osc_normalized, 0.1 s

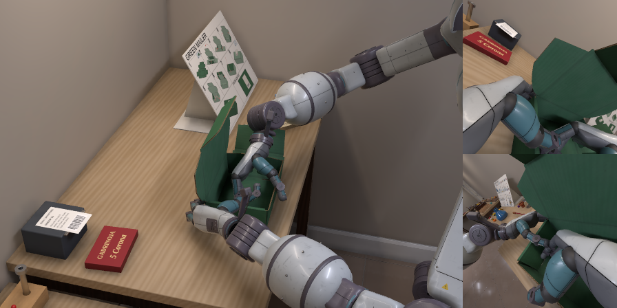R 563 91 51, -61 59 -53, 79 50 -34, 52, tips 21 8 153, 20 108 155, 9 54 93. L 674 123 50, 4 -94 -34, -97 -11 21, 85, tips 39 -3 153, 30 -108 155, 6 -108 154. Base. Camera 326 1342 1028, 21 -81 -54, -97 -26 1

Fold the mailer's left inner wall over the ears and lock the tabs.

[0.000, 0.000, 0.000, 0.000, 0.000, 0.000, 0.12, 0.000, 0.000, 0.000, 0.000, 0.000, 0.000, 0.000, 0.000, 0.000, 0.000, 0.000, 0.000, 0.000, 0.000, 0.000, -0.17, -0.019, -0.005, 0.001, 0.000, 0.000, 0.000, 0.000, 0.000, 0.000, 0.000, 0.000, 0.000]
